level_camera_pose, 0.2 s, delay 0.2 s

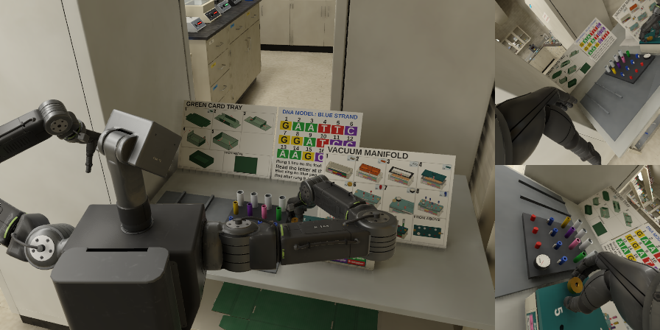R 117 877 1135, 1 100 -2, -39 2 92, 32, tips 12 17 105, 20 62 105, 5 62 105, -8 34 55, -17 31 49. L -446 606 1094, 0 100 0, -46 0 -89, 81, tips 13 10 103, 18 -89 104, 3 -90 105, -11 -90 102, -24 -88 86. Base. Camera 1780, -2 50 86, 100 4 0
R529719534501600498461502592032t500500500i500500500m500500500r500500500l500500500 L388652524500600500454500411081t500500500i500500500m500500500r500500500l500500500 B500500500

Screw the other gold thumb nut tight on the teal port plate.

R529719534500600500406499534033i499501500m500499500r500500501l500501500
